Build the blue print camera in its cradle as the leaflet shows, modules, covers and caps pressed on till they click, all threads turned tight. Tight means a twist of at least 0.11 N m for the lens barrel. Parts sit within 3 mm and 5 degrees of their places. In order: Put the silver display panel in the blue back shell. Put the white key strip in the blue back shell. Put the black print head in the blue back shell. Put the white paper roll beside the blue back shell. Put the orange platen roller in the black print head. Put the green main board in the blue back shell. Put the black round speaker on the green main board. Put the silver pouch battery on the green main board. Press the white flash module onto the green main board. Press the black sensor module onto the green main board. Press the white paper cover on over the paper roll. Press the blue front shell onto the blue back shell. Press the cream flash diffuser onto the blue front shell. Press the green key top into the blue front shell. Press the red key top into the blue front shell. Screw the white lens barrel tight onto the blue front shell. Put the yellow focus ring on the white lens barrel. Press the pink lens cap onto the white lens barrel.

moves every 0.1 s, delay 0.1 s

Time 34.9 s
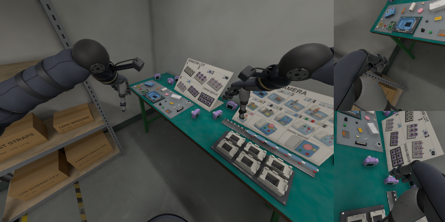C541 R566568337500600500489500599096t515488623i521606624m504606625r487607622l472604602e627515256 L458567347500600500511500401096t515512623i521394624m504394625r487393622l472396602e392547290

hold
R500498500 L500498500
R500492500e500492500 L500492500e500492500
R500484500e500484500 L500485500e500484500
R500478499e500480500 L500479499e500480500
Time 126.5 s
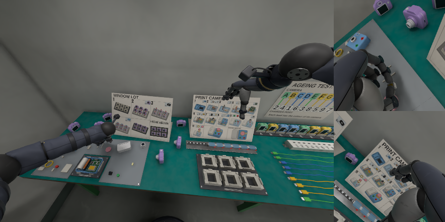C541 R566568337500600500489500599096t515488623i521606624m504606625r487607622l472604602e627515256 L406652351502599512598500479000t518465607i521445609m506455563r490457556l478459551e384580278

L495501455499490500500
L496500457499490500500
L496501461500491500500
L497504469500493500500
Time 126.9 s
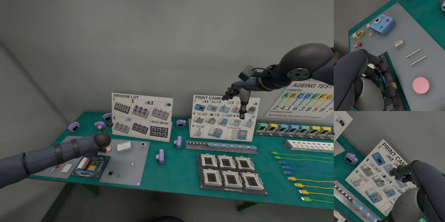C541 R566568337500600500489500599096t515488623i521606624m504606625r487607622l472604602e627515256 L404653332500599512600500494000t518465607i521445609m506455563r490457556l478459551e378579269

L498507479499495500500
L499508489499497500500
L499509495
hold
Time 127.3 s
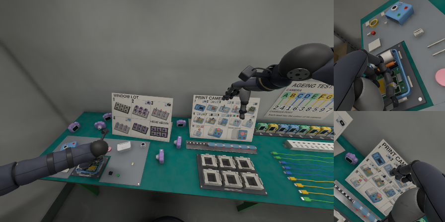C541 R566568337500600500489500599096t515488623i521606624m504606625r487607622l472604602e627515256 L403655322499599512600500502000t518465607i521445609m506455563r490457556l478459551e375581264

hold
L500500500
hold
L501501500t502489494i500511493
L501504500
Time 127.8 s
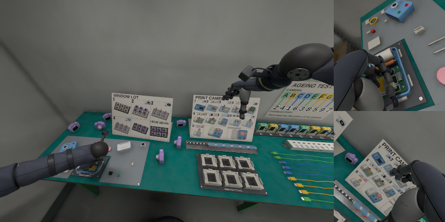C541 R566568337500600500489500599096t515488623i521606624m504606625r487607622l472604602e627515256 L403656322499599512600500502000t518465607i521445609m506455563r490457556l478459551e375581264

L500506501
L500506501
L500506500e501499503
L500507500
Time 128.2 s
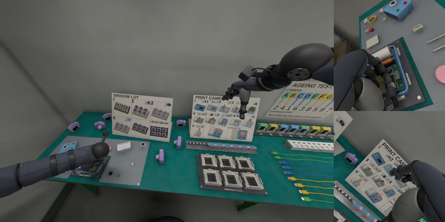C541 R566568337500600500489500599096t515488623i521606624m504606625r487607622l472604602e627515256 L403659322499599512600500502000t518465607i519445609m506455563r490457556l478459551e376582264

L500509500
L500512500
L500515500i502510495
hold
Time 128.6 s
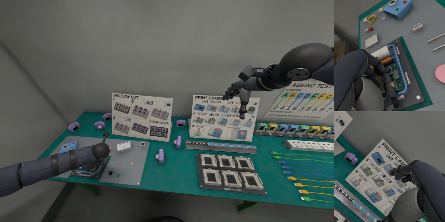C541 R566568337500600500489500599096t515488623i521606624m504606625r487607622l472604602e626515257 L402660323499599513600501502001t518466606i519445607m506455563r490457556l478459551e376582266

hold
L499511500
hold
hold
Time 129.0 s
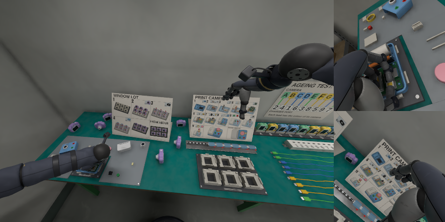C541 R566568337500600500489500599096t515488623i521606624m504606625r487607622l472604602e626515256 L403661323499599513600501503000t519465605i524445608m506455563r490457556l478459551e376583266

L500512500
L500514500
hold
hold
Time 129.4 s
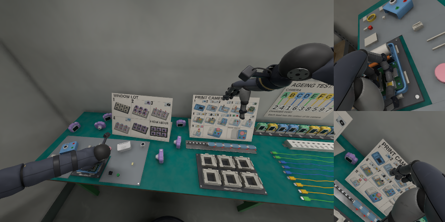C541 R566568337500600500489500599096t515488623i521606624m504606625r487607622l472604602e626515257 L402661323498599514600501503000t519465605i524445607m506455563r490457556l478459551e376583266

hold
hold
L500516500
L500518500
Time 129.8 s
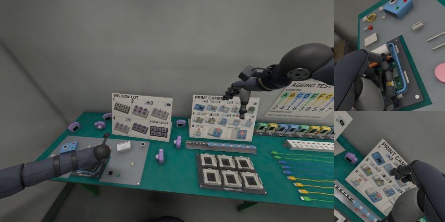C541 R566568337500600500489500599096t515488623i521606624m504606625r487607622l472604602e626515257 L402661323498599514600502503000t519465605i524445607m506455563r490457556l478459551e376583266

Lt500489496
hold
hold
hold
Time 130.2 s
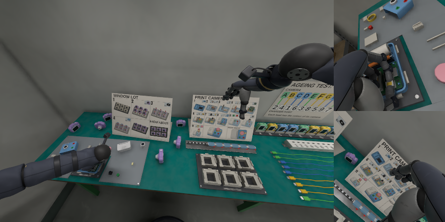C541 R566568337500600500489500599096t515488623i521606624m504606625r487607622l472604602e626515257 L402661323498599515600502503000t519465605i524445607m506455563r490457556l478459551e376583267

L500508500
L500499500
L499497500
L499497500
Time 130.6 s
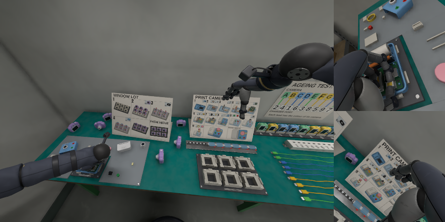C541 R566568337500600500489500599096t515488623i521606624m504606625r487607622l472604602e627515256 L403660322499599513600501503000t518465606i524445608m506455563r490457556l478459551e377583265

L500496499
L500495500
L500497500
Lt502489493i497510493
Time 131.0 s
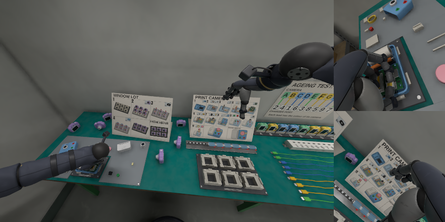C541 R566568337500600500489500599096t515488623i521606624m504606625r487607622l472604602e627515256 L403659322499599512600500502000t517465606i524446609m506455563r490457556l478459551e376582265

hold
hold
L501503499508499501500
L501505500514499502500
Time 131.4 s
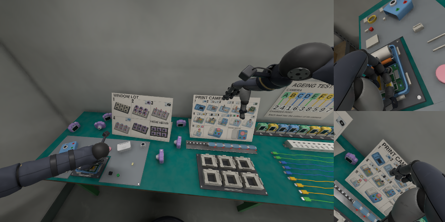C541 R566568337500600500489500599096t515488623i521606624m504606625r487607622l472604602e627515256 L403659322499599514600501502000t517465606i519445609m506455563r490457556l478459551e376582265

R499500500 L500505499510499502500
hold
R500500500 L500503500501500500500
L500504500
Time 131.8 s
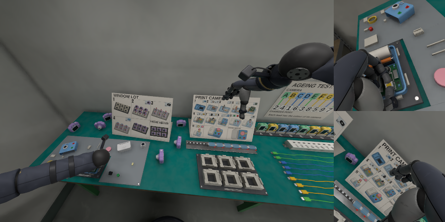C541 R566568337500600500489500599096t515488623i521606624m504606625r487607622l472604602e627514256 L403660322497597526600502504000t517465606i519445608m506455563r490457556l478459551e375584262

hold
Lt501489495i502512493
hold
hold
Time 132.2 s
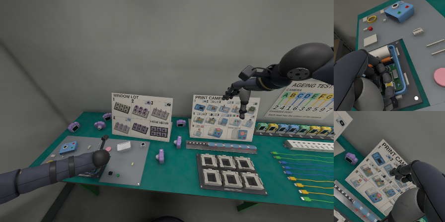C541 R566568337500600500489500599096t515488623i521606624m504606625r487607622l472604602e627514256 L403661322497596526600502504000t517465606i520445608m506455563r490457556l478459551e375584262

R500500500
hold
hold
L500501500t500493497i499507496
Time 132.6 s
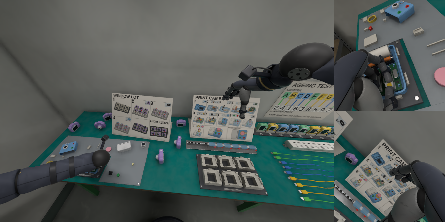C541 R566568337500600500489500599096t515488623i521606624m504606625r487607622l472604602e627515256 L403661322497596526600502504000t517465606i522445608m506455563r490457556l478459551e375584262

L500500500t500499499i500501499
Lt500501500i500499500
Lt501503500i501498500
L500497500t500505502i500497500
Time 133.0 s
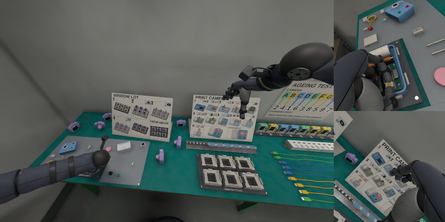C541 R566568337500600500489500599096t515488623i521606624m504606625r487607622l472604602e627515256 L403661322497596526600502504001t517465606i521444608m506455563r490457556l478459551e375584262

L500494501498500500500t500506502i500493500m500500502r500501501l500501501
L501493501492501498500t500503500i498494500m500501505r500501502e500492506
L501493501487501497500t500499499m500500506r500502506l501502505
L501495501490500498500m500500506r500501504l501501504
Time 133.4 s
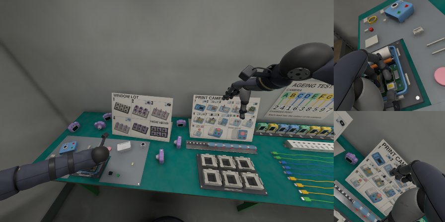C541 R566568337500600500489500599096t515488623i521606624m504606625r487607622l472604602e627515256 L403658322499598518600501503010t517471607i520437608m506456566r490458557l478459552e375582263

Li498500500m500500506r500501507l501502504
L500500499i498500499m500501505r500501505l501500504
L499500499t500496500i499505499r500501505l500500504
Lt500496500
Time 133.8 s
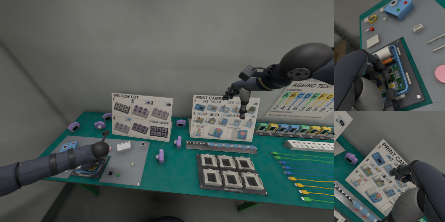C541 R566568337500600500489500599096t515488623i521606624m504606625r487607622l472604602e627515256 L403657322500599512600500503007t517469606i518437608m506456573r490460565l479461558e376581265

Lt500496500i500505500r500500501
Li500505500
Lt500498500i500505500l501500500
Li501505500
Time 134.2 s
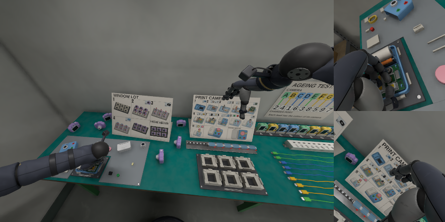C541 R566568337500600500489500599096t515488623i521606624m504606625r487607622l472604602e627515256 L403657322500599512600500503000t517464606i518443608m506457574r490460566l478461559e376581265

Lt500498500i500505500
Lt500497500i500504500
Lt500497500
L501502500t500496500
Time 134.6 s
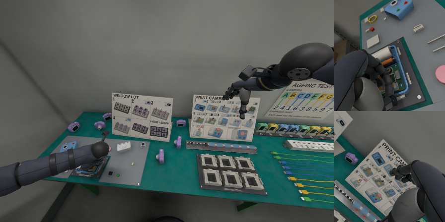C541 R566568337500600500489500599096t515488623i521606624m504606625r487607622l472604602e627515256 L403657322500599512600500503000t517462606i519448608m506457574r490460566l479461559e376581265

L500504500t500496500i500501499
L500505500t500499499i500502498
L500506500t501498499i501503498m500500499r500500498l500500499
L500506500t501497498i501505497m500500497r500500497l500500498
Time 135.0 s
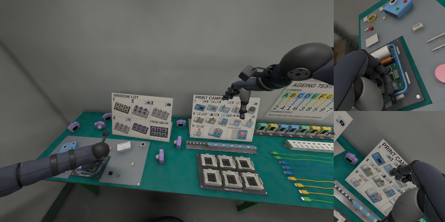C541 R566568337500600500489500599096t515488623i521606624m504606625r487607622l472604602e627515256 L403659322500599512600500503000t517460606i519448608m506457574r490460566l479461559e376582265

L501507500t502492496i502509495l500500497
L501507500t502489494i502512493m500500497r500500497
Li502511494m500500497r500500497l501499498
Lm500500497l501499498
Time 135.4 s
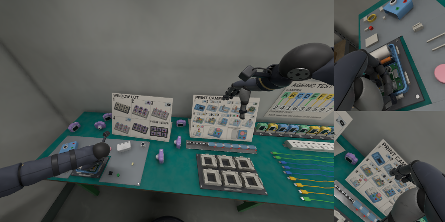C541 R566568337500600500489500599096t515488623i521606624m504606625r487607622l472604602e626515256 L403659323500599513600500503000t517459605i520449606m506457570r490460563l479461556e376582266

Lm500500497r500500497l501499498
Lm500500497l500500498
L500508499m500500497r500499497l500500498
L500510499m500500497r500499497l500500498
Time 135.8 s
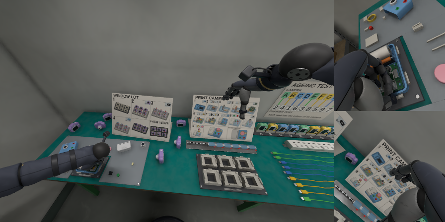C541 R566568337500600500489500599096t515488623i521606624m504606625r487607622l472604602e626515256 L403659323500599513600500503000t518460605i520449606m506456567r490460560l479460554e376582265

L500511499l500499498
Lm500499498r500499498
Ll500499499
Lr500499499l500499499
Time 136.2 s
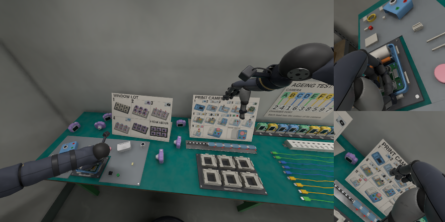C541 R566568337500600500489500599096t515488623i521606624m504606625r487607622l472604602e626515256 L403660323500599513600500503000t518460605i520449606m506456564r490459557l478459552e376582266

Lm500499499r499499499
R498500502
Lr500499499
hold
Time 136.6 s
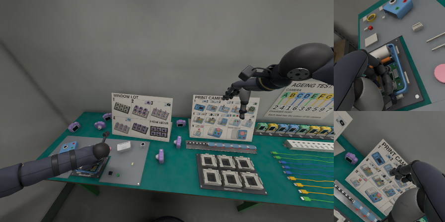C541 R566568337500600500489500599096t515488623i521606624m504606625r487607622l472604602e626515256 L403660323500599513600500503000t518460605i520449606m506455563r490458556l478458551e376582266

L500508499
L500504499
L500502499
L500501499
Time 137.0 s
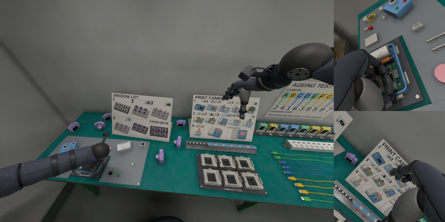C541 R566568337500600500489500599096t515488623i521606624m504606625r487607622l472604602e626514256 L403659322500599513600500503000t518460605i520450606m506455563r490457556l478458551e376582265

L500499499
L500495499
L500492499
L500494500
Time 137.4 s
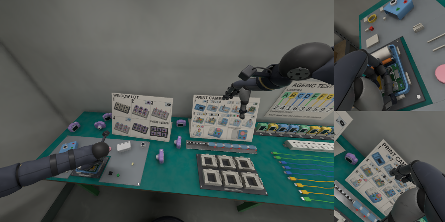C541 R566568337500600500489500599096t515488623i521606624m504606625r487607622l472604602e627514256 L403658322500599512600500503000t518460606i520450607m506455563r490457556l478458551e376582265

L501495500t501490494i501508494m500500501r500500501
L502494499500502501500t501498499i500500498m500501505r500500503l500500502
L505494497500507501500t500506501i498490500m500502508r500502508l501502504
L511496493500515500500t500511501i497486501m500503509r500502506l501503507e495493495
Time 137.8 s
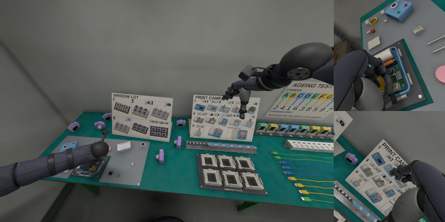C541 R566568337500600500489500599096t515488623i521606624m504606625r487607622l472604602e627514256 L404655321500599512600500500000t518460606i520449607m506455565r490457557l478458552e375581264

L520497488500525500500t500511502m500502505e493492491
L529499484500536500500m500500503r500500502l500501504e491493486
L532500482500541500500t500502500m500499502r500500502e490493483
L530501482500538500500l500500502e491494483
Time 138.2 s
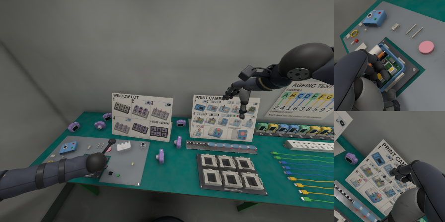C541 R566568337500600500489500599096t515488623i521606624m504606625r487607622l472604602e627514256 L414654316505599511590501457009t518471607i518436608m506458573r490459563l479461558e372578260

L525502485500531499500r500500502e494496486
L517503490500521499500e496497491
L509502495500511499500
L503501499500504500500
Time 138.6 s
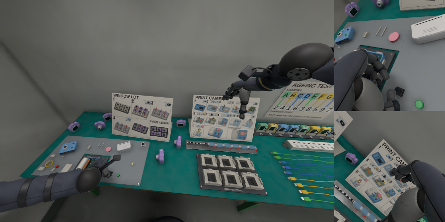C541 R566568337500600500489500599096t515488623i521606624m504606625r487607622l472604602e627514256 L424655310509599508566500425009t518470607i518436608m506457574r490459566l479461560e370576255

L500501500500501500500
L500500500
hold
L500504500
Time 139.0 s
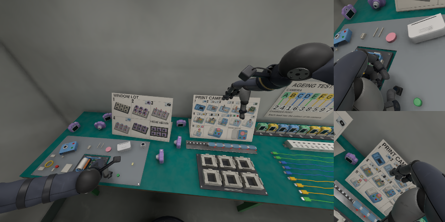C541 R566568337500600500489500599096t515488623i521606624m504606625r487607622l472604602e627514256 L424655310509599508564500423009t518471607i518436608m506457574r490459566l479461560e369576254

L499511500
L499516500
L500514500500501500500
L500510500
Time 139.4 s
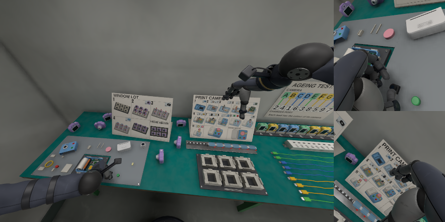C541 R566568337500600500489500599096t515488623i521606624m504606625r487607622l472604602e627514256 L424660310509599508564500423009t518471607i518436608m506457574r490459566l479461560e370578255

L500506499
L500503500
hold
hold
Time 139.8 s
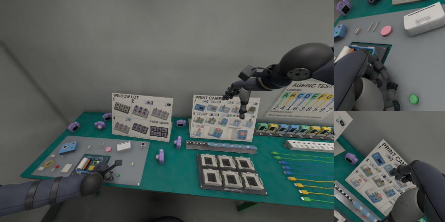C541 R566568337500600500489500599096t515488623i521606624m504606625r487607622l472604602e627514256 L424663310509599508564500423009t518471607i518436608m506457574r490459566l479461560e371579255

L500500500t500496500i501503500
Lt500495500i501505500
hold
Li500505500
Lt500499500i500505500
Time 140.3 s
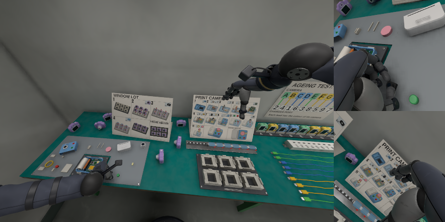C541 R566568337500600500489500599096t515488623i521606624m504606625r487607622l472604602e627514256 L424663310509599508564500423003t518466607i518440608m506457574r490459566l479461560e371579255

Lt500499500i500505500
Lt500499498i500503498l500500499
Lm500500498r500500498l500500498
Lt501495497i501504497m500500497r500500497l501500497
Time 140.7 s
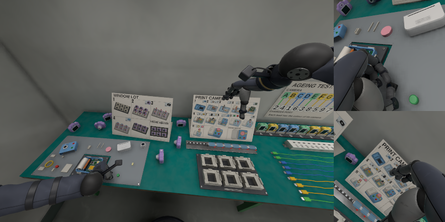C541 R566568337500600500489500599096t515488623i521606624m504606625r487607622l472604602e627514256 L424663310509599508564500423002t518466606i518443608m506457574r490459566l478461559e371579255

L500499500i501505498
L500497500t500495498m500500497r500500497l501499497
L500493500t500494498i501506498m500500497r500500497
L500488500m500500497l500500498
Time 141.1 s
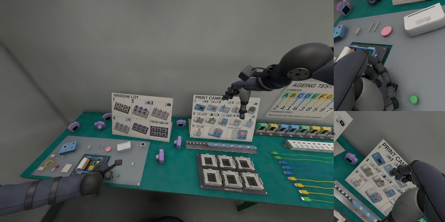C541 R566568337500600500489500599096t515488623i521606624m504606625r487607622l472604602e627514256 L424662310509599508564500423002t518466606i519443608m507457570r490459562l479460556e371579255

L500485500m500500497r500500497l500500498
L500485500m500500497l500500498
L500490500
Lm500500497r499499498l500499498
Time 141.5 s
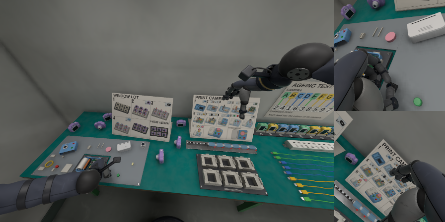C541 R566568337500600500489500599096t515488623i521606624m504606625r487607622l472604602e627514256 L424656310509599508564500423001t517466607i519443608m507457566r491459559l479460553e369577254

hold
L500500500
L500499500t501494497m500499499r500499499l500499499
L500494500
L500487500
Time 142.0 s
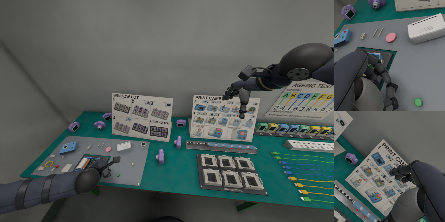C541 R566568337500600500489500599096t515488623i521606624m504606625r487607622l472604602e627514256 L424655310509599508564500423002t517466607i519443608m507456564r490458557l478459552e369576253

L496485502m500499499r500499499e496489497
L489486505500499500500
L479491510500498500500
L469497515499498500500
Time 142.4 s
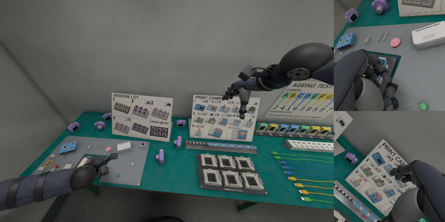C541 R566568337500600500489500599096t515488623i521606624m504606625r487607622l472604602e627514256 L422649311509599508564501423002t517466607i519443608m507455563r490457556l478458551e367572252

R500500500 L461500519499497500500
L458501520500497500500
L464506516501498500500
L474511512501498500500t501493497i501507496
